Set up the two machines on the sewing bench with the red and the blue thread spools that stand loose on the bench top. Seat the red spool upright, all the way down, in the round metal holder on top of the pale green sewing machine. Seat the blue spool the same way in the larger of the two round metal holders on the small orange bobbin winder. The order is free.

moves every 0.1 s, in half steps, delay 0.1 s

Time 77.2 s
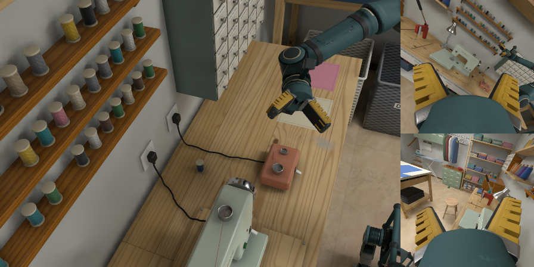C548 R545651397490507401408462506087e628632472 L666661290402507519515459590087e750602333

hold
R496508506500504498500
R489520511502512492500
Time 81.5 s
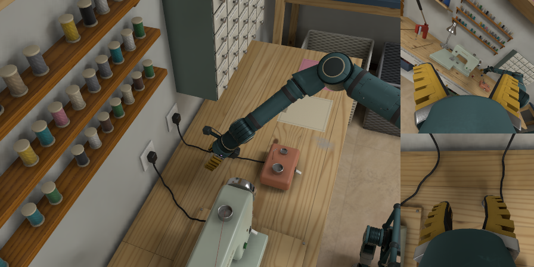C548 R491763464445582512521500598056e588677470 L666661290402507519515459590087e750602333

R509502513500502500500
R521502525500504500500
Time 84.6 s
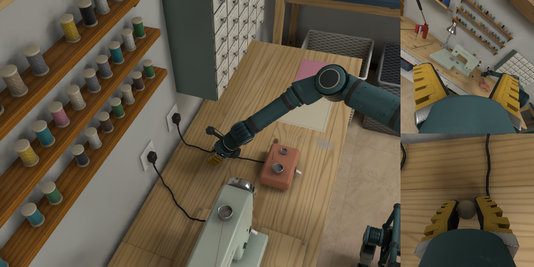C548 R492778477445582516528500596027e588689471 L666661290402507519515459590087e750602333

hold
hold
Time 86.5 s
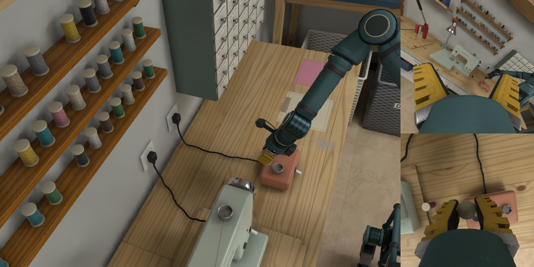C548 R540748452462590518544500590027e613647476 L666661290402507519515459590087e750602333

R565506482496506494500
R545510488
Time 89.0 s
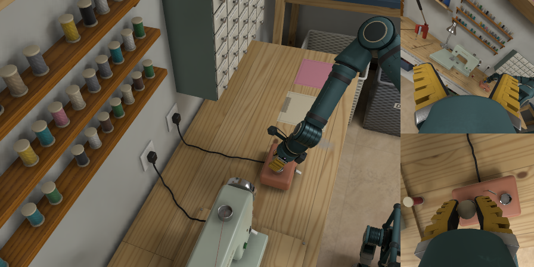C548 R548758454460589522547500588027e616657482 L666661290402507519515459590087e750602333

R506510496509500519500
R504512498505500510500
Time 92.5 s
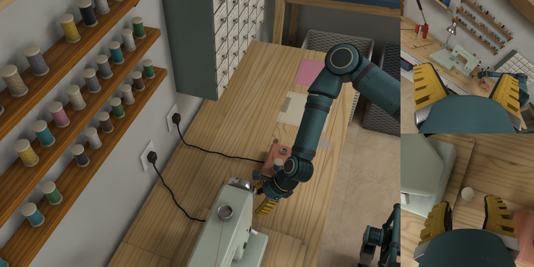C548 R529765418444583497495500600057e593672474 L666661290402507519515459590087e750602333

R488518499
R474538501500500500492
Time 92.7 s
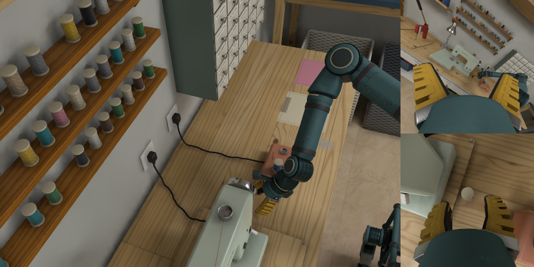C548 R529766418444583498496500600057e593672474 L666661290402507519515459590087e750602333

R466550500
R466548498500500500485
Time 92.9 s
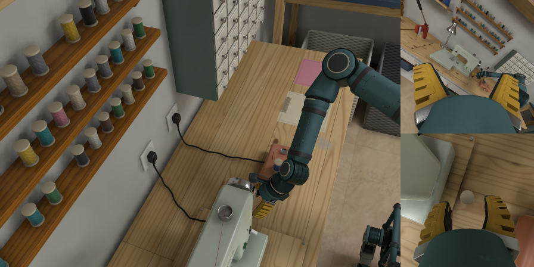C548 R525771418444583498495500600057e592676473 L666661290402507519515459590087e750602333

R476536499
R486522499
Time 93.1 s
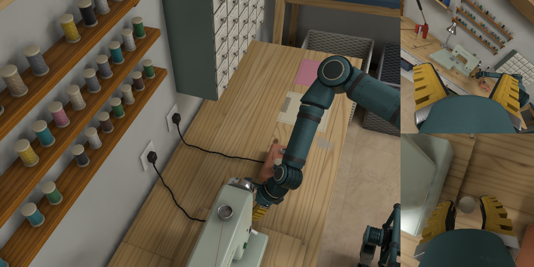C548 R522776418444583497495500600043e589681472 L666661290402507519515459590087e750602333

R492510500
hold
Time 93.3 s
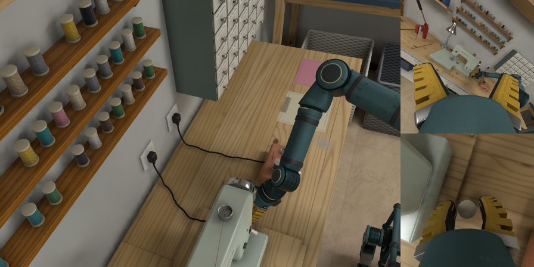C548 R520778418444583498495500600043e588684471 L666661290402507519515459590087e750602333

hold
R502500500500500500474
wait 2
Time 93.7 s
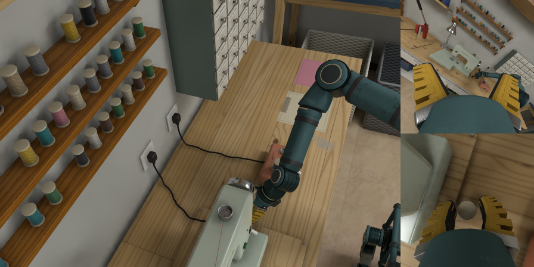C548 R520778418444583498495500600043e588684471 L666661290402507519515459590087e750602333

hold
hold
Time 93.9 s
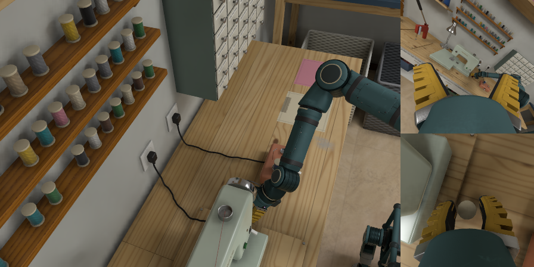C548 R520778418444583498495500600040e588684471 L666661290402507519515459590087e750602333

hold
hold
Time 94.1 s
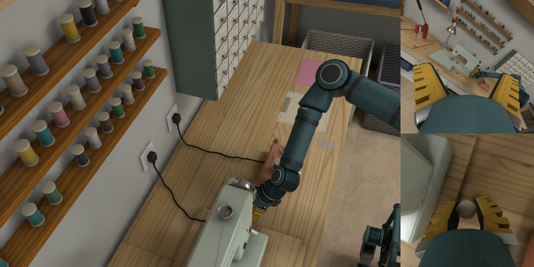C548 R521778418444583498495500600027e588684471 L666661290402507519515459590087e750602333

hold
R500486500500500500493
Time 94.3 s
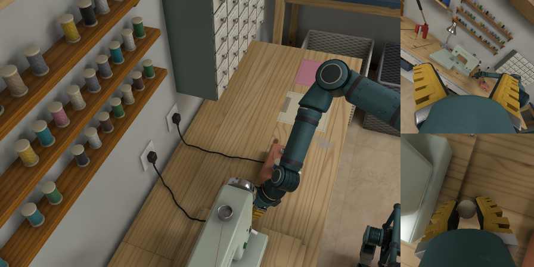C548 R520778418444583498495500600027e588684471 L666661290402507519515459590087e750602333

R502468498500500500504
R510442495
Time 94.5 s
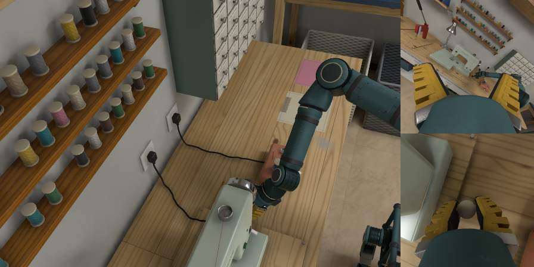C548 R520775418444583498495500600026e588683471 L666661290402507519515459590087e750602333

R519422491e508420496
R529410486500498496500e511400489
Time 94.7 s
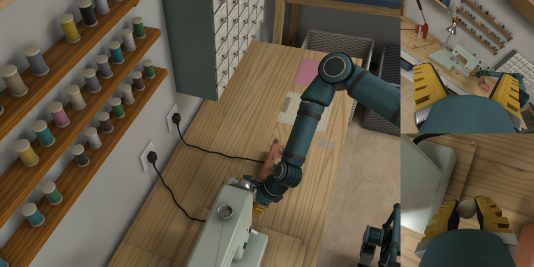C548 R522768417444583497495500600026e589678471 L666661290402507519515459590087e750602333

R539408482500496494500
R547410479500496494500
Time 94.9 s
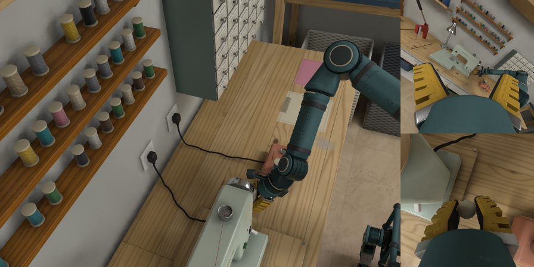C548 R525758415445583497495500600027e590667470 L666661290402507519515459590087e750602333

R551412475500496494500
R556414471500496494500
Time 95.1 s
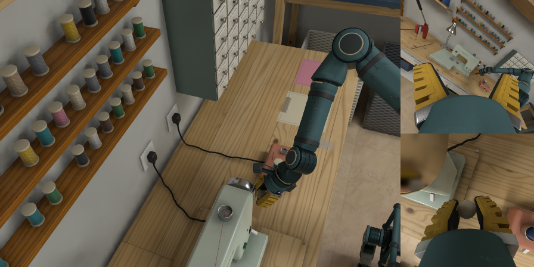C548 R531749413447584496493500600027e593656469 L666661290402507519515459590087e750603333

R560416469500496492500
R560418469500496492500
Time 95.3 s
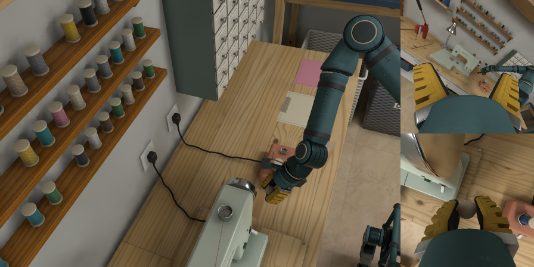C548 R537739410448586496492500600027e597645466 L666661290402507519515459590087e750603333

R556416465500496494500
R538414458500496494500
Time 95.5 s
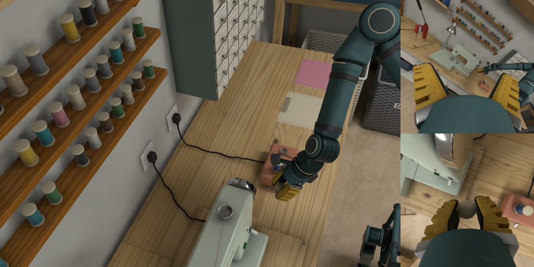C548 R543730406451587495490500600027e602633461 L666661290402507519515459590087e750603333

R517414453500496494500e546406420
R483418447500496494500e528436433
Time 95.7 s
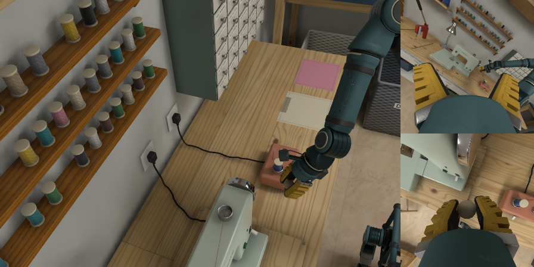C548 R547721401453588495489500599027e607622453 L666661290402507519515459590087e750603333

R455426445500496494500e502472458
R433434446500496494500e478494471
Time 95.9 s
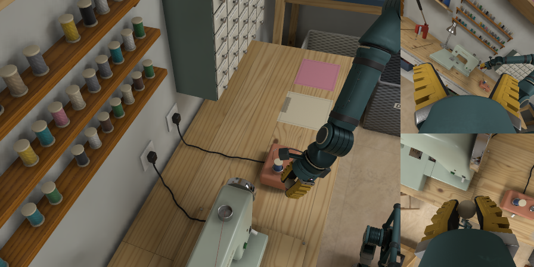C548 R544712396455589495488499599027e611614445 L666661290402507519515459590087e750602333

R421444450500496494500e459506474
R412454455500496494500e447514473
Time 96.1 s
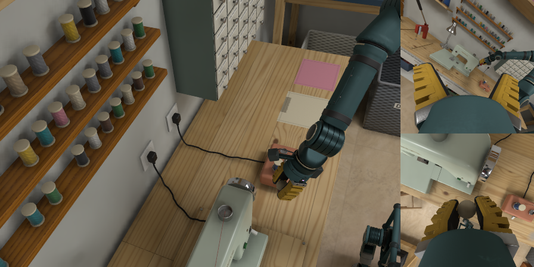C548 R537706390457590495486500599026e609613442 L666661290402507519515459590087e750602333

R408460459500496494500e439526477
R410468465500496496500e435536484
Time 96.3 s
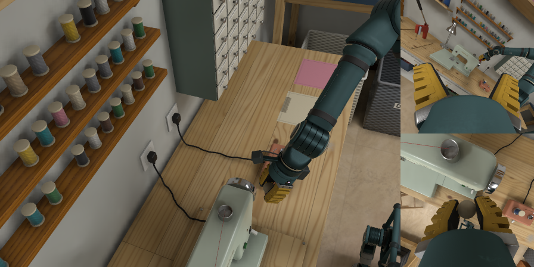C548 R527701386460591494485500599026e603615439 L666661290402507519515459590087e750602333

R416474467500498496500
R427480474500498498500
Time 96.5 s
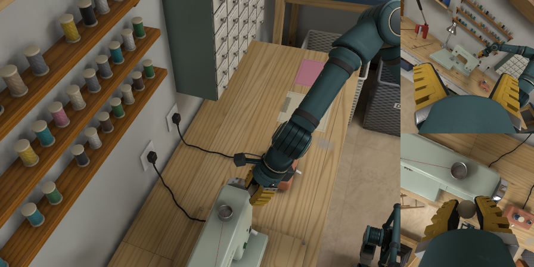C548 R517698382462592494483500599026e596619438 L666661290402507519514459590087e750602333

R441486479500498498500
R459490488
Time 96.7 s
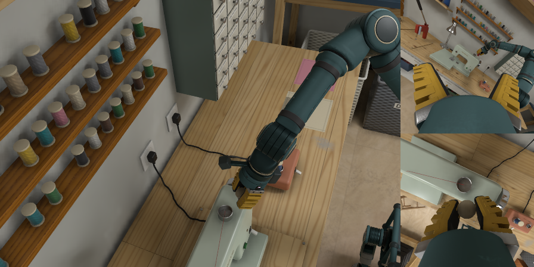C548 R510696380463593493483500598026e589623437 L666661290402507519514459590087e750602333

R474494493
R486496497
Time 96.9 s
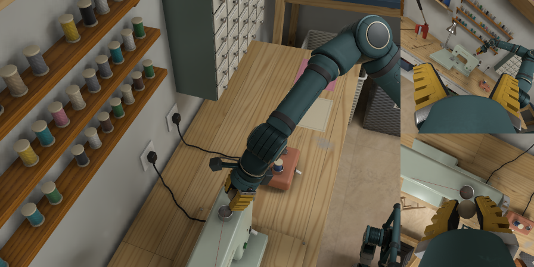C548 R506695378463593493482500598026e585627436 L666661290402507519514459590087e750602333

R494498498
hold
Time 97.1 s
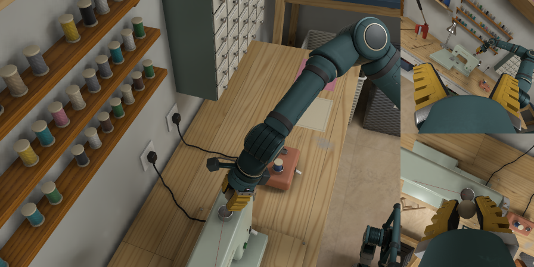C548 R505695378463593493483500598026e584628436 L666661290402507519515459590087e750602333

hold
R500500500
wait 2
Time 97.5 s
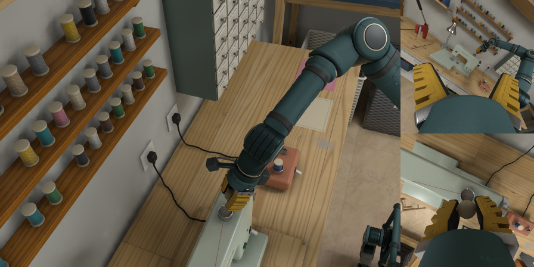C548 R505695378463593493483500598026e584628435 L666661290402507519515459590087e750602333

R490504497
R480510495
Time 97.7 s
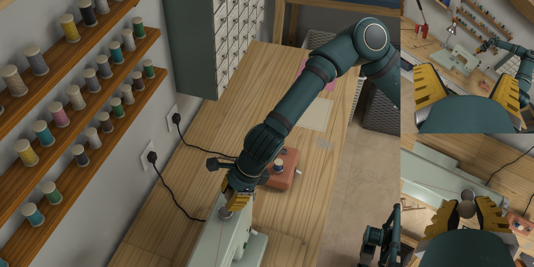C548 R504695378463593493483500598026e584628435 L666661290402507519515459590087e750602333

R476520495
R478524495
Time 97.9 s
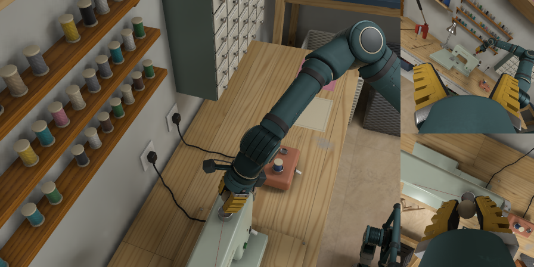C548 R502696377463593493483500598026e582630435 L666661290402507519515459590087e750602333

R486518497
R492512500
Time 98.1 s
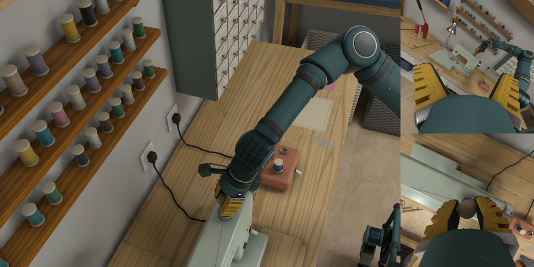C548 R500699377463593493482500598026e579632435 L666661290402507519515459590087e750602333

R494508500
R494506498500500502500
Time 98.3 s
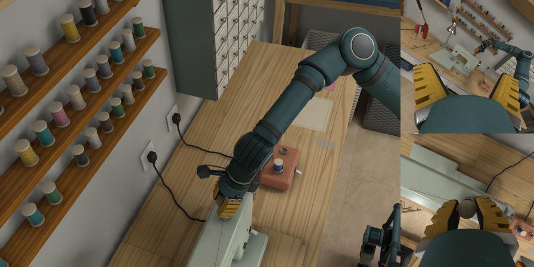C548 R499700377463593493483500598026e578633435 L666661290402507519515459590087e750602333

R498506498498500508500
R504504500497500516500
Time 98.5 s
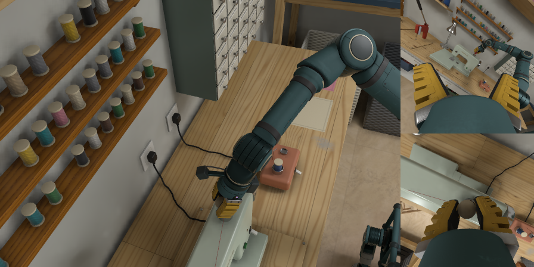C548 R498700377462592493483500598027e578634434 L666661290402507519515459590087e750602333

R508504502497500524500
R510506503495500526500
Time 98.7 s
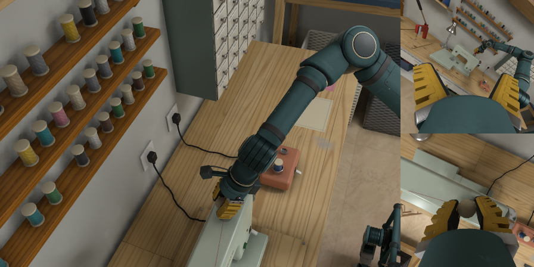C548 R499701377455589492483500598026e579632435 L666661290402507519515459590087e750602333

R508510500495500520500
R506512500497500510500
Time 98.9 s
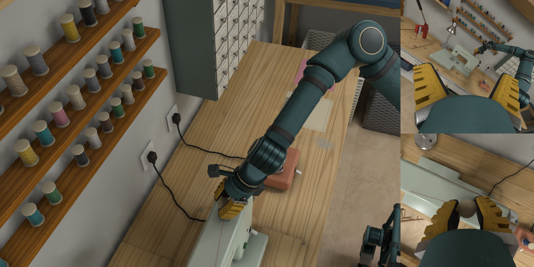C548 R500702377447584491483500598026e582629435 L666661290402507519515459590087e750602333

R502512500
R500510500
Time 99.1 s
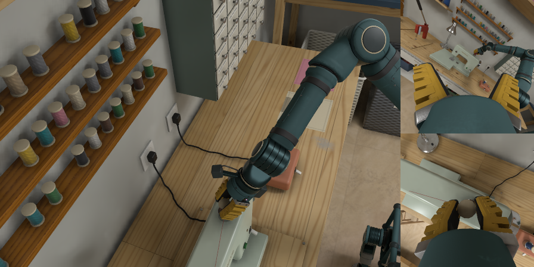C548 R500703377445583490483500598026e583628434 L666661290402507519515459590087e750602333

R500506500
hold
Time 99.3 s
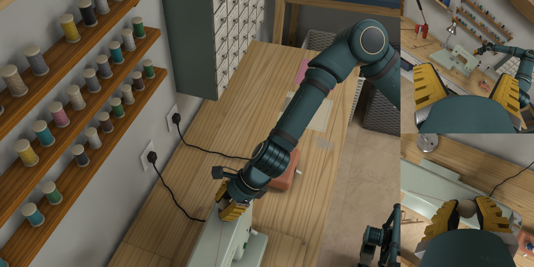C548 R500704377445583490483500598026e583628435 L666661290402507519515459590087e750602333

hold
hold
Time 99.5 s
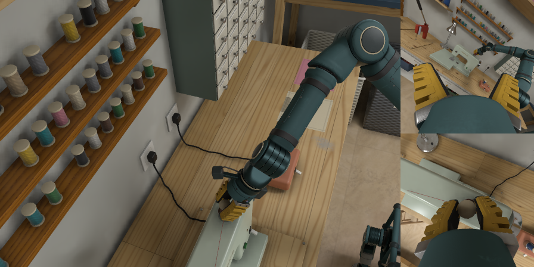C548 R500704377445583490483500598026e583628435 L666661290402507519515459590087e750602333

R500500500500500500517
hold
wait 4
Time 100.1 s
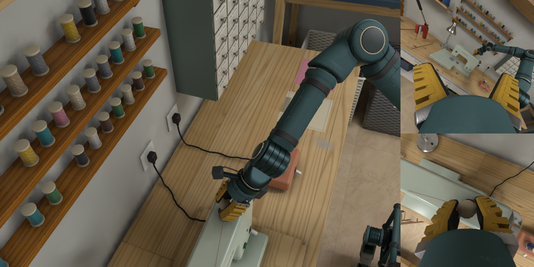C548 R501704377445583490483500598026e583628435 L666661290402507519515459590087e750602333

hold
hold
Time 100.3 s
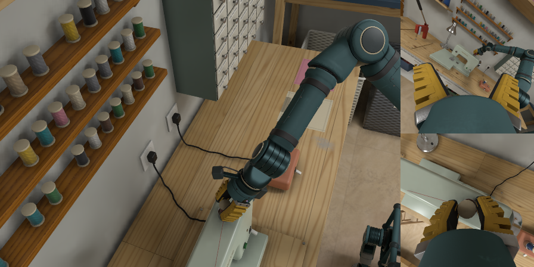C548 R501704377445583490483500598040e583628435 L666661290402507519515459590087e750602333

R502492502
R506478502e516480493
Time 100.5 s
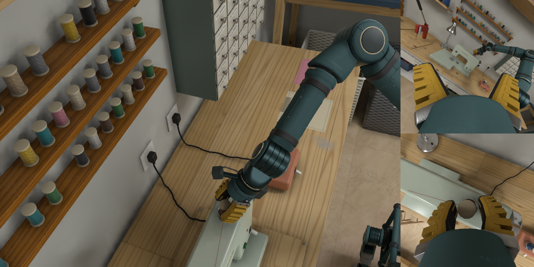C548 R500704377445583490483500598041e583628435 L666661290402507519515459590087e750602333

R514454503
R522426503
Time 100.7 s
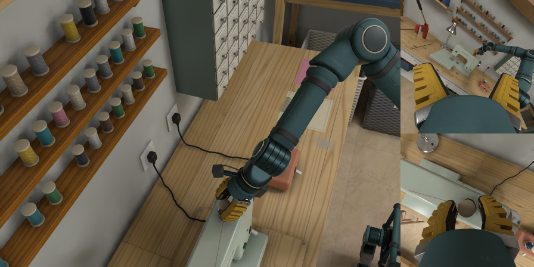C548 R501702377445583490483500598041e585626434 L666661290402507519515459590087e750602333

R528410506500500500511
R530406506
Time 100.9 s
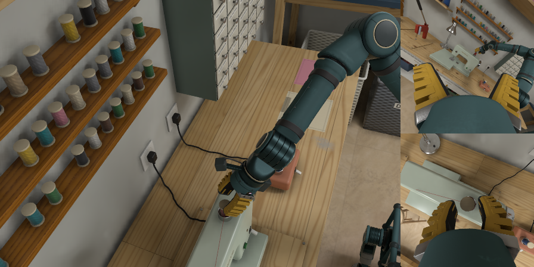C548 R503694378445583490483500598041e589621433 L666661290402507519515459590087e750603333

R526422505500500500524
R516444503
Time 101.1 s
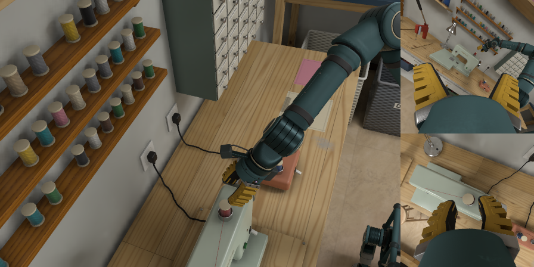C548 R507684378444583490483500598041e596616433 L666661290402507519515459590087e750602333

R508470502
R502488500
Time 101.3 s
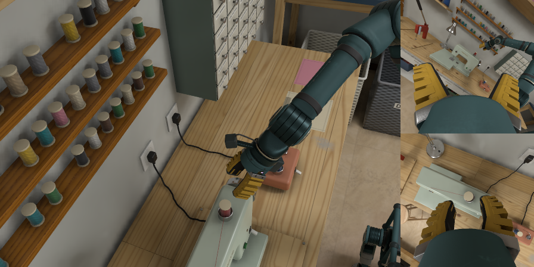C548 R509678378444582490483500598055e599614434 L666661290402507519515459590087e750602333

hold
hold
